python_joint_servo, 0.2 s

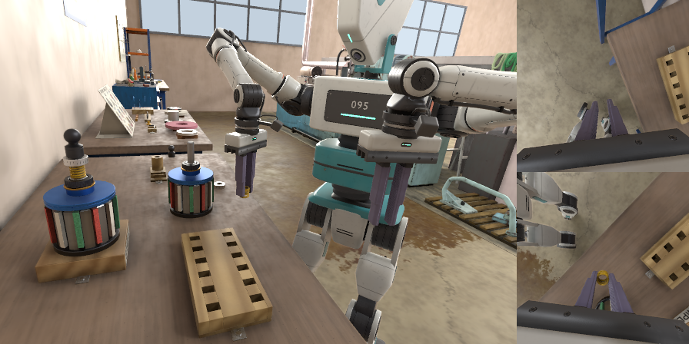R joints -46 139 41 118 -66 63 149, 398 -218 88, 0 0 -100, 100 -5 0, 27. L joints 108 34 -96 94 -75 93 -85, 476 154 157, 0 0 -100, 59 -80 0, 22. Torso joints 340. Base. Camera 1049 208 419, -81 -48 -33, -53 85 6
right.servo_j([-0.794, 2.420, 0.723, 2.053, -1.155, 1.104, 2.604])
right.gripper.move(0.027)
left.servo_j([1.878, 0.600, -1.672, 1.634, -1.315, 1.631, -1.477])
left.gripper.move(0.022)
torso.move(0.340)
base.move(0.000, 0.000, 0.000)

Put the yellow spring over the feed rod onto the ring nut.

right.servo_j([-0.712, 2.392, 0.762, 2.015, -1.066, 1.223, 2.540])
right.gripper.move(0.022)
left.servo_j([1.877, 0.599, -1.673, 1.635, -1.316, 1.629, -1.477])
torso.move(0.341)
